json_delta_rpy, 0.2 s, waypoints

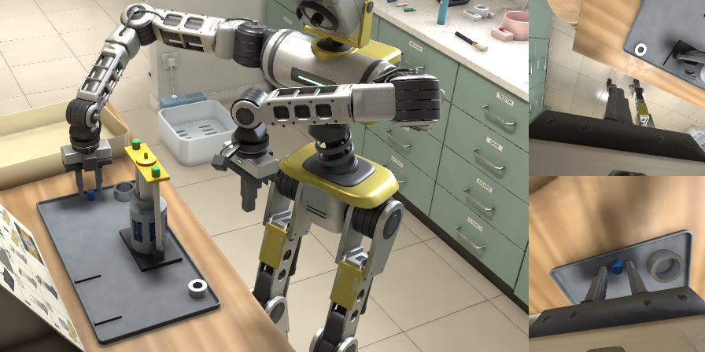R 396 -440 875, 0 0 -100, -89 45 0, 33. L 408 76 1079, 0 1 -100, -21 -98 -1, 0. Camera 1332 833 1909, -66 -52 -54, -64 77 4

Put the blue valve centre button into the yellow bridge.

{"right": {"position": {"x": -0.3, "y": 0.3, "z": -12.4}, "rotation": {"roll": -0.2, "pitch": -0.1, "yaw": -0.1}}, "left": {"position": {"x": 0.1, "y": -0.4, "z": -0.2}, "rotation": {"roll": 0.0, "pitch": 0.4, "yaw": 0.2}}}
